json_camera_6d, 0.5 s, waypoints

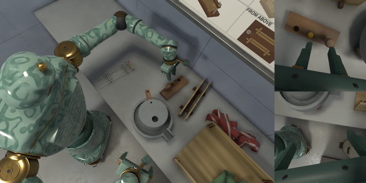R 2 296 684, 18 2 98, 88 44 -17, 110. L 198 -90 941, 22 55 80, -65 70 -30, 36. Base. Camera 982, 2 -40 -92
{"right": {"position": [0.002, 0.296, 0.684], "rotation": [0.440, -0.896, -0.062, 0.880, 0.444, -0.168], "gripper": 0.110}, "left": {"position": [0.198, -0.090, 0.941], "rotation": [0.728, 0.455, -0.512, -0.649, 0.698, -0.303], "gripper": 0.036}, "base": [0.000, 0.000, 0.000]}

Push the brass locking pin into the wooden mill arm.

{"right": {"position": [0.002, 0.296, 0.684], "rotation": [0.441, -0.896, -0.062, 0.880, 0.444, -0.168], "gripper": 0.110}, "left": {"position": [0.234, -0.077, 0.986], "rotation": [0.772, 0.364, -0.521, -0.578, 0.743, -0.338], "gripper": 0.036}, "base": [0.000, 0.000, 0.000]}
